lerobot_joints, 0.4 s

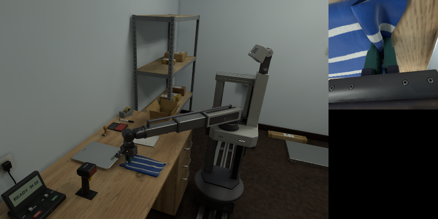R joints 43 201 201 0 -90 -42, 633 -550 764, 0 0 -100, -2 -100 0, 8. Torso joints 477. Base. Camera 1629 40 1647, -85 -31 -42, -35 93 3
{"j1.pos": 43.3, "j2.pos": 200.9, "j3.pos": 200.9, "j4.pos": -0.3, "j5.pos": -89.9, "j6.pos": -42.0, "grip.pos": 8, "t1.pos": 476.6, "forward.pos": 0.0, "left.pos": 0.0, "turn_left.pos": 0.0}

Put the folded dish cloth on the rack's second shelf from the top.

{"j1.pos": 43.3, "j2.pos": 200.8, "j3.pos": 200.8, "j4.pos": -0.2, "j5.pos": -90.0, "j6.pos": -42.0, "grip.pos": 5, "t1.pos": 492.6, "forward.pos": -0.1, "left.pos": 0.0, "turn_left.pos": 0.0}
